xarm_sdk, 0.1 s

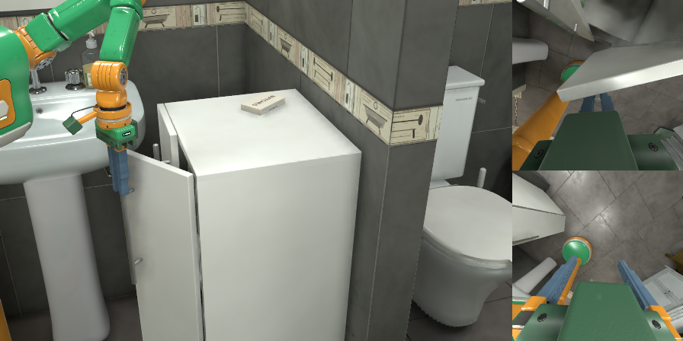R 346 -252 1098, 0 0 -100, 0 -100 0, 80. L 288 150 886, -1 -3 -100, 95 -31 0, 12. Camera 997 -604 1456, -42 78 -47, 88 47 0
right.set_servo_cartesian([346.3, -251.9, 1098.4, 179.9, 0.1, 0.0])
right.set_gripper_position(850)
left.set_servo_cartesian([288.4, 149.8, 886.0, -180.0, 1.6, 71.9])
left.set_gripper_position(125)

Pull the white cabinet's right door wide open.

right.set_servo_cartesian([346.6, -252.3, 1098.2, 180.0, 0.0, 0.0])
left.set_servo_cartesian([289.2, 132.8, 886.9, -179.4, 2.4, 76.9])
left.set_gripper_position(0)
